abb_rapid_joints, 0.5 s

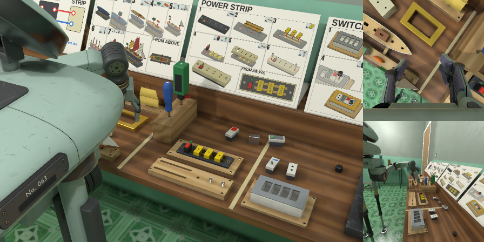R joints -81 100 71 130 90 96 -81, 629 126 110, 29 18 -94, 51 -86 0, 76. Torso joints 588. Base. Camera -268 -514 795, 75 36 -55, 43 -90 -1
MoveAbsJ [-80.8,99.5,70.7,130.3,90.1,95.7,-81.0], vmax, fine, tool0;
g_MoveTo 76.1;
Set_torso [588.2];
Set_base [0.0,0.0,0.0];

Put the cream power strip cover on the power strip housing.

MoveAbsJ [-85.0,99.3,76.3,118.2,98.0,95.0,-82.0], vmax, fine, tool0;
g_MoveTo 76.2;
Set_base [0.0,0.1,0.0];
